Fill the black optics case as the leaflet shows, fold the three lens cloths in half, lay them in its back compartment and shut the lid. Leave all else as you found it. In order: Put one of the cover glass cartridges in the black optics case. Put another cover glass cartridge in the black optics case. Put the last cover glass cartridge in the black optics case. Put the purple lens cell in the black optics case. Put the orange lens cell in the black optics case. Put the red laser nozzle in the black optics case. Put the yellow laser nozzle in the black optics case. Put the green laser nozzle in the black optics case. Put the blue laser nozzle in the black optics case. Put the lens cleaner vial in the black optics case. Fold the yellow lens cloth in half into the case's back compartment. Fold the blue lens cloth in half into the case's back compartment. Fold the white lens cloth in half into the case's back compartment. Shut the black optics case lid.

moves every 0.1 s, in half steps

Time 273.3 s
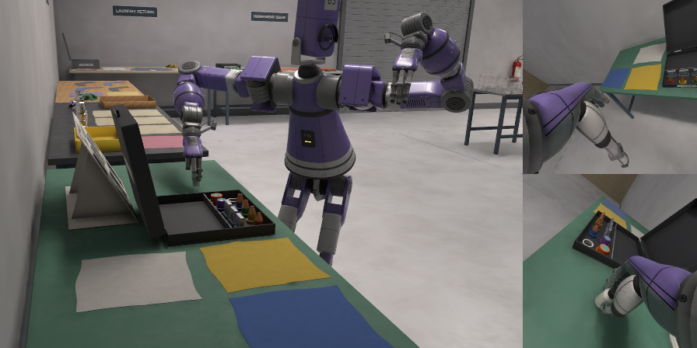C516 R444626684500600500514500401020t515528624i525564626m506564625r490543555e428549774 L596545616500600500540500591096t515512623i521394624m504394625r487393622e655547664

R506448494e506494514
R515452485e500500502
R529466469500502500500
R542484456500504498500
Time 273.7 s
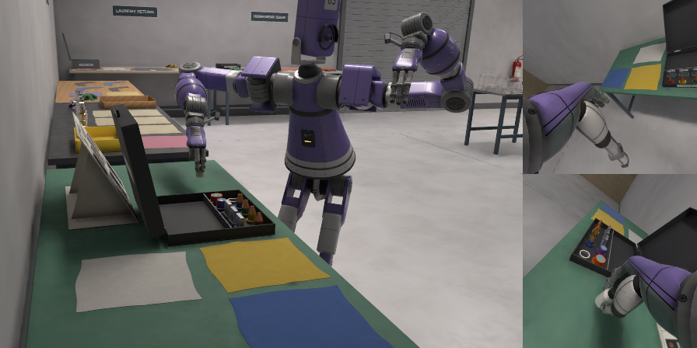C516 R449618679500600500513500401020t515528624i525564626m506564625r490543555e428550774 L596545616500600500540500591096t515512623i521394624m504394625r487393622e655547664

R550492448498504500500
R552498450500504500500
R554500448500504500500
R552500448500504500500
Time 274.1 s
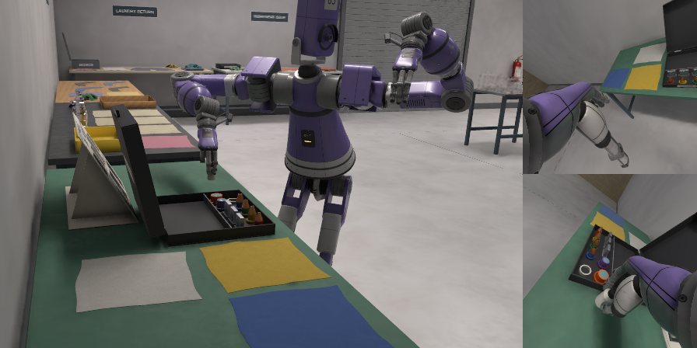C516 R460617668500600500510500401020t515528624i525564626m506564625r490543555e423558760 L596545616500600500540500591096t515512623i521394624m504394625r487393622e655547664

R552500448498504500500
R554500448498504500500
R554498448500506500500e495534408
R552500448
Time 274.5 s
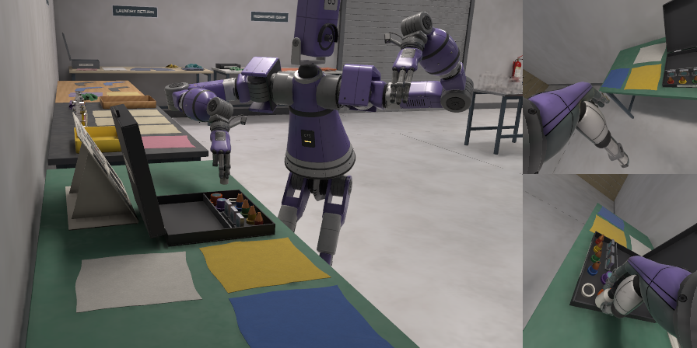C516 R471617657500600500506500400020t515528624i525564626m506564625r490543555e420566741 L596545616500600500540500591096t515512623i521394624m504394625r487393622e655547664

R544508454500504500500
R539518465
R523532479
R510540490
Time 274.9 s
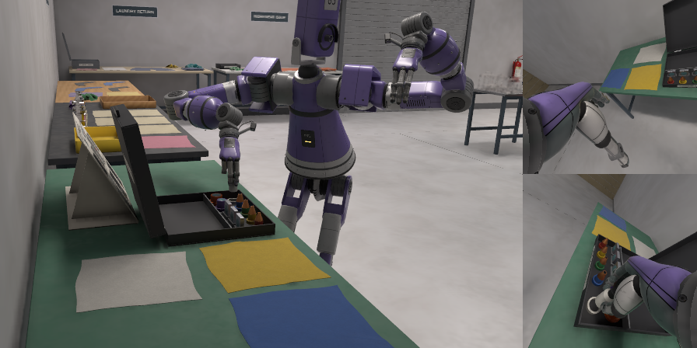C516 R478622650500600500505500400020t515528624i525564626m506564625r490543555e422573728 L596545616500600500540500591096t515512623i521394624m504394625r487393622e655547664

R502538498i497490497
R500528500
hold
R500504500
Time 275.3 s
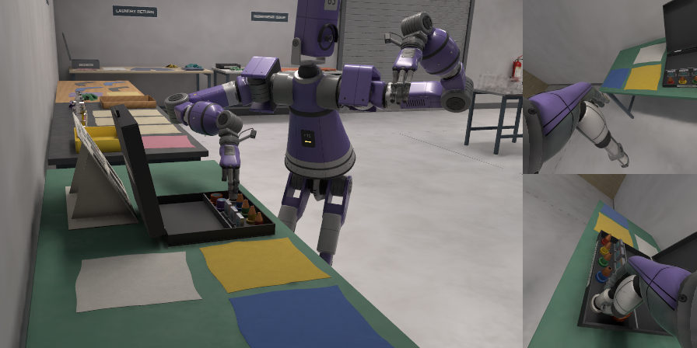C516 R478627650500600500505500400020t515528624i523564626m506564625r490543555e423576728 L596545616500600500540500591096t515512623i521394624m504394625r487393622e655547664

R500500500
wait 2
R500502500
R500504500500502500500
hold
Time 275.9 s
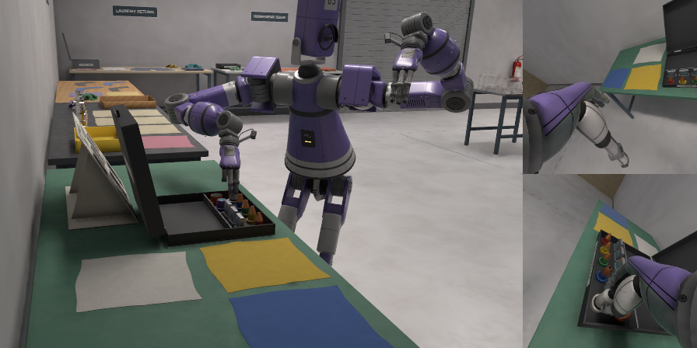C516 R478628650500600500504500400020t515528624i523564626m506564625r490543555e423576728 L596545616500600500540500591096t515512623i521394624m504394625r487393622e655547664

R502504502
hold
R502504500
hold
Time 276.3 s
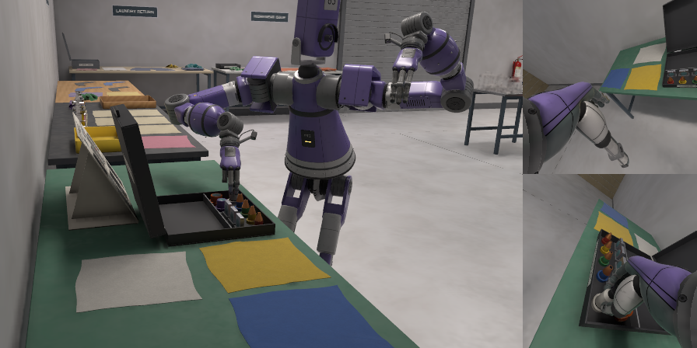C516 R479628650500600500504500400020t515528624i523564626m506564625r490543555e423576728 L596545616500600500540500591096t515512623i521394624m504394625r487393622e655547664

hold
Rt501515496i499490497m501495498
hold
hold
